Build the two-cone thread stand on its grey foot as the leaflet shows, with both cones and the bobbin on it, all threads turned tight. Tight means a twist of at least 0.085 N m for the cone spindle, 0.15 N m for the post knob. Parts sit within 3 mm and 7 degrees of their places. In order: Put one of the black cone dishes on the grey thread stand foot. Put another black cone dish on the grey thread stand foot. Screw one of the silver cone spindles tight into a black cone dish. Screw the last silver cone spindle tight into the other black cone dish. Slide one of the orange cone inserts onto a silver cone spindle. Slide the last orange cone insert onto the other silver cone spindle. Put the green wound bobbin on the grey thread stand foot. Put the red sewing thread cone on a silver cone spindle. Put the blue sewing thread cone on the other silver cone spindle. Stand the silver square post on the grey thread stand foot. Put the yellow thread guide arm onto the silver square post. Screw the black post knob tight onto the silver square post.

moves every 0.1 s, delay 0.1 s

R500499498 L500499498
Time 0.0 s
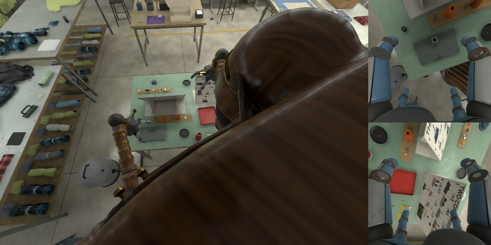C566 R543698428475596509541503591195t500390679i609500679m500609679r391500679e562664323 L414723337506598520587485547195t500610679i610500679m500390679r390500679e443670225 E456566

L500499499
L497497499
L494495500501500501500
L490492501502499503500
L485488502502498504500
L481485503502498504500
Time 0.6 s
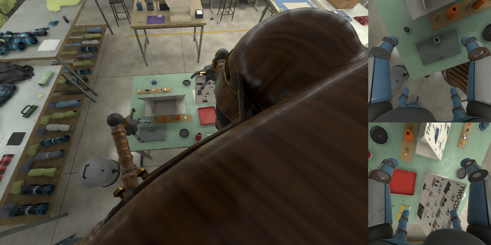C566 R543698428475596508541503591195t500390679i609500679m500609679r391500679e562664323 L411721338503598521587487547195t500610679i610500679m500390679r390500679e443670226 E456566

L477482503502498505500e491497508
L472479503502498506500e489497507
L468476502502498506500e489497508
L466474501503497507500e489497508
L463471500503496508500e488497507
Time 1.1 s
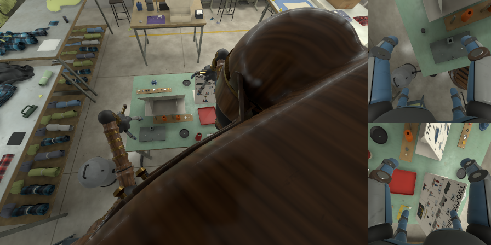C566 R543698428475596508541503591195t500390679i609500679m500609679r391500679e562664323 L396710340493597525586493550195t500610679i610500679m500390679r390500679e438669229 E456566

L461469497503496509500e487496507
L459467495502496510500e486496506
L456464493502495510500e484495507
L455463490502495510500e482495505
L455462488502495511500e482496504
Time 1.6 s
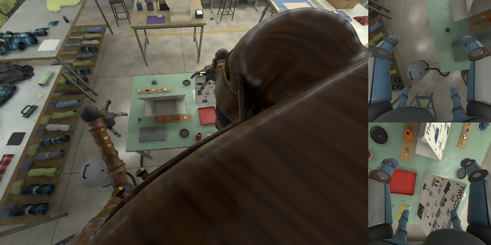C566 R543698428475596508541503591195t500390679i609500679m500609679r391500679e562664323 L371690339473592529581506558195t500610679i610500679m500390679r390500679e429667232 E456566

L454461485502494512500e482495503
L456462482501494511500e481495502
L458461480501494511500e480495501
L460462477500494511500e481495499
L462463476500494511500e481494498
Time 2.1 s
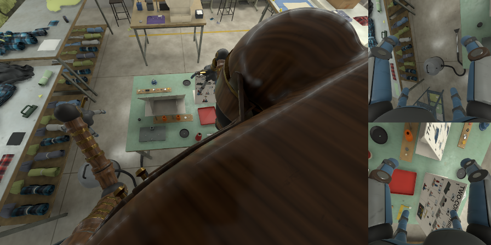C566 R543698428475596508541503591195t500390679i609500679m500609679r391500679e562664323 L345668330451583527572521566195t500610679i610500679m500390679r390500679e419664232 E456566

L465465475500494510500e481494497
L468466474500494510500e482495496
L471467475500495509500e483495496
L474471475499495508500e485495496
L477474476499495508500e486495496
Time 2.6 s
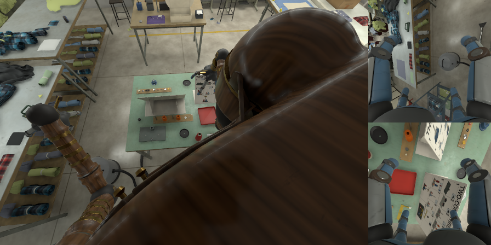C566 R544698428475596508541503591195t500390679i609500679m500609679r391500679e562664323 L326649317435573521560533573195t500610679i610500679m500390679r390500679e410662229 E456566

L481476478499495507500e487496495
L484479480499496506500e489496496
L487483483500497505500e491497496
L490486486500497504500e492498497
L493489488499497503500e493498498
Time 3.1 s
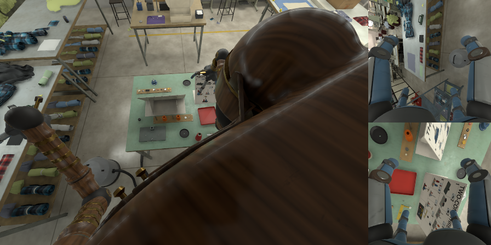C566 R544698428475596508541503591195t500390679i609500679m500609679r391500679e562664324 L317638306425565514550540577195t500610679i610500679m500390679r390500679e405660226 E456566

L496493492
L498497495500499501500
L499499497
hold
hold
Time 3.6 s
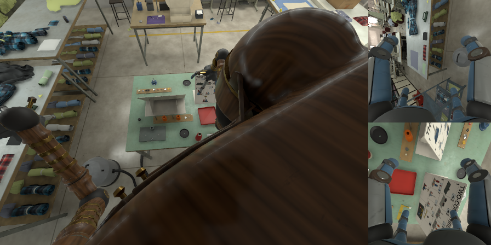C566 R544698429475596508541503591195t500390679i609500679m500609679r391500679e562664324 L315635304423563512547542577195t500610679i610500679m500390679r390500679e404660226 E456566

hold
hold
L500500497
L500499496
L500499497
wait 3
B500501493
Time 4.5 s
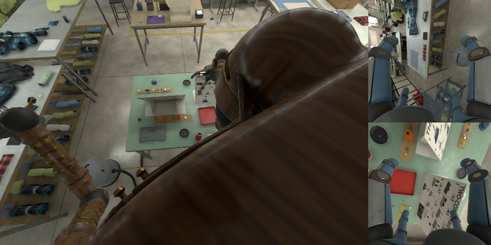C566 R544698429475596508541503591195t500390679i609500679m500609679r391500679e562664324 L315635304423563512547542577195t500610679i610500679m500390679r390500679e404660226 E456566

B499503480
B498505466
B498507454
B498508444
B497509436
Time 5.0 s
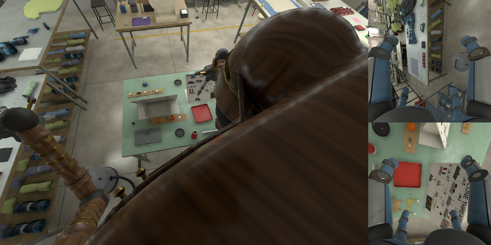C566 R544698428475596508541503591195t500390679i609500679m500609679r391500679e560664325 L315635303423563512547542577195t500610679i610500679m500390679r390500679e405660224 E456566

B497510431
B497510430
B497509432
B497509438
B498508446
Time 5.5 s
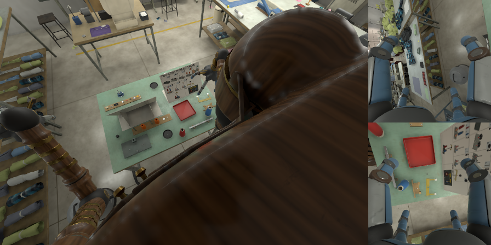C566 R544698428475596508541503591195t500390679i609500679m500609679r391500679e560664325 L315635304423563512547542577195t500610679i610500679m500390679r390500679e405660224 E456566

B498506457
B499504470
B499502485
hold
hold
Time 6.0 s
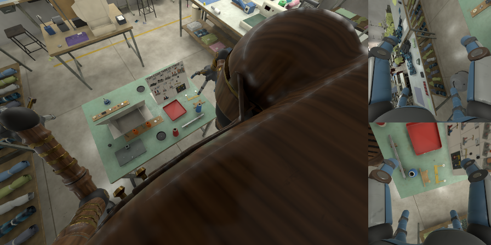C566 R543698429475596508541503591195t500390679i609500679m500609679r391500679e562664324 L315635304423563512547542577195t500610679i610500679m500390679r390500679e404660226 E456566

hold
hold
hold
L500501498
Re501502503 L500503498e499503501
Re502505504 L500505498e498505501
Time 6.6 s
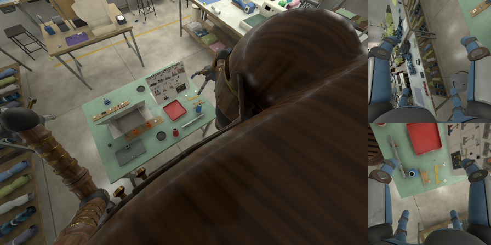C566 R544698429475596508541503591195t500390679i609500679m500609679r391500679e562664324 L315635304423563512547542577195t500610679i610500679m500390679r390500679e405660226 E456566

Re502506504 L500506498e498507501
Re502506505 L500507498e498507501
R500498498e502508505 L500509498e498509501
Re503509506 L500511498e499511501
Re503510507 L500513498e499512501
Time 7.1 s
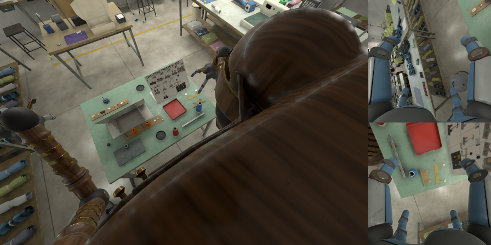C566 R544692428475596509541503591195t500390679i609500679m500609679r391500679e563663325 L315635304423563512547542577195t500610679i610500679m500390679r390500679e404660226 E456566

R500498499e504510508 L500514498e499513501
Re504511508 L500515498e498515501
Re505513508 L500516498e498516502
Re507513509 L500517498e498517502
R500498499e515510509 L500518498e498518501
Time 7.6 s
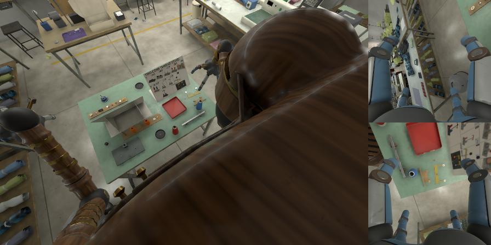C566 R544683429475596509541503591195t500390679i609500679m500609679r391500679e566661329 L315635304423563512547542577195t500610679i610500679m500390679r390500679e404660226 E456566

Re524508509 L500519498e499518501
Re527507509 L500519498e499519501
Re525506509 L501520498e499520501
R500498498e524506509 L500521498e500520501
Re523505510 L500522499e500520501
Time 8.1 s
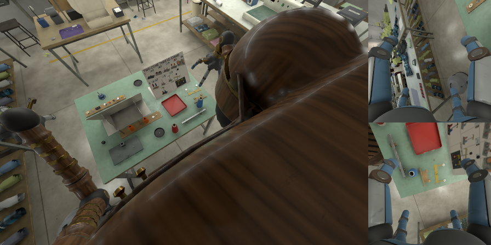C566 R543673429476597509541502591195t500390679i609500679m500609679r391500679e576654332 L315635304423563512547542577195t500610679i610500679m500390679r390500679e404659226 E456566

Re521505510 L500522499e500520501
Re519504510 L500521498e500520500
Re518504510 L500521498e500520500
Re517504510 L500520498e499520501
Re515505510 L500520498e499520501
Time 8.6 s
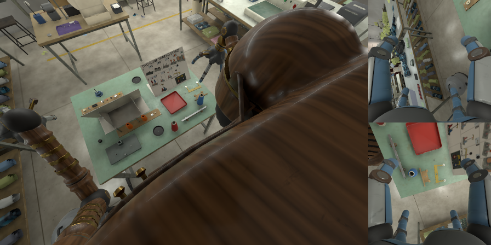C566 R543661429475597509541502591195t500390679i609500679m500609679r391500679e588646337 L315637304423563512547542577195t500610679i610500679m500390679r390500679e405660225 E456566

Re514505510 L500519498e499519501
Re513504510 L499520498e499519501
Re513504509 L500519499e499519501
Re512504509 L500519498e498519501
Re511505510 L500518498e498519501
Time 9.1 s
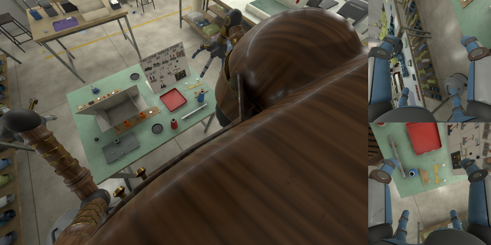C566 R543649429475597509541502591195t500390679i609500679m500609679r391500679e597637343 L315637304423563512547542577195t500610679i610500679m500390679r390500679e405661225 E456566

Re510505510 L500517498e497518502
Re509505509 L500515499e496518503
Re508505509 L500514499e496517503
R500500498e506504507 L500513498e497514502
Re505502506 L500512498e499512501
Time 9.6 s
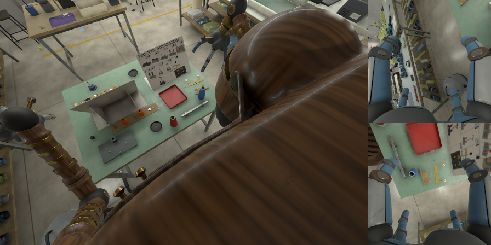C566 R543638428475597508541503591195t500390679i609500679m500609679r391500679e602629347 L315635304423563512547542577195t500610679i610500679m500390679r390500679e404660226 E456566

Re504501505 L500511498e500510501
Re503501505 L500510498e499509500
R500499499 L500508498e499507500
L500506498e499505501
L500504498e500504501
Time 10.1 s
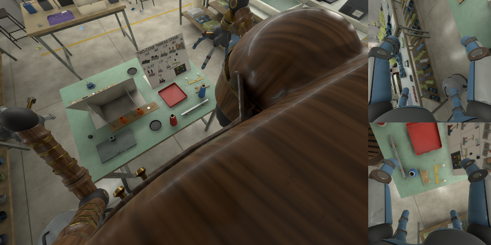C566 R543634429475596508541503591195t500390679i609500679m500609679r391500679e604625349 L315635304423563512547542577195t500610679i610500679m500390679r390500679e404660226 E456566

L500502499e499502501
L500501499
hold
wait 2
E510498
E536492
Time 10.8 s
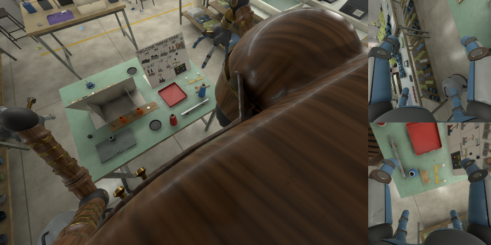C566 R544633429475596508541503591195t500390679i609500679m500609679r391500679e605625349 L315635304423563512547542577195t500610679i610500679m500390679r390500679e404660226 E456566

E568485
E594479
E602478
E590480
E561487
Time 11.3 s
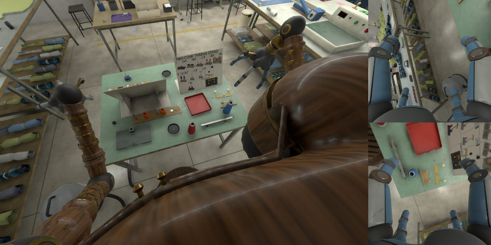C560 R617634395480596518574503567195t500390679i609500679m500609679r391500679e641626297 L357636372435563542574542552195t500610679i610500679m500390679r390500679e408661265 E479560

hold
hold
hold
hold
hold
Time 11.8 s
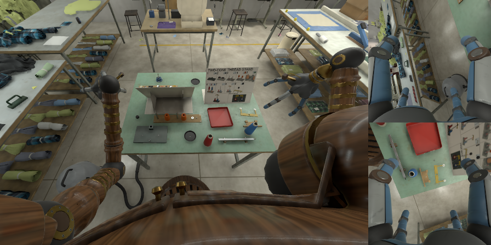C558 R641635374483596521584503554195t500390679i609500679m500609679r391500679e649627274 L381637392442563552581542540195t500610679i610500679m500390679r390500679e414662279 E489558

hold
L498499497497504502500t500498500i498500500m500502500r502500500
L496499495494508506500t500493500i493500500m500507500r507500500
L494500492490513510500t500488500i488500500m500512500r512500500
L492500491486518512500t500489500i488500500m500511500r512500500
L491500490484521514500t500492500i489500500m500511500r511500500
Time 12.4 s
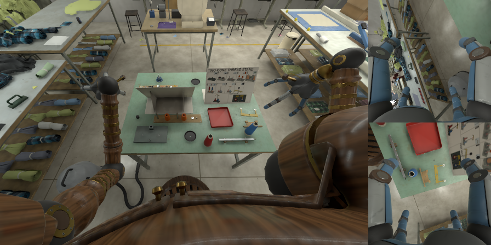C558 R641635374483596521584503554195t500390679i609500679m500609679r391500679e649627274 L379637390443563553581556520181t500600679i600500679m500400679r400500679e412663276 E489558

L490500490484521515500t500495500i489500500m500511500r511500500
L490500490485521515500t500495500i489500500m500511500r511500500
L490500489485521515500t500494500i489500500m500511500r511500500
L490500488485520515500t500493500i489500500m500511500r511500500e489501490
L490500489485521515500t500492500i489500500m500511500r511500500
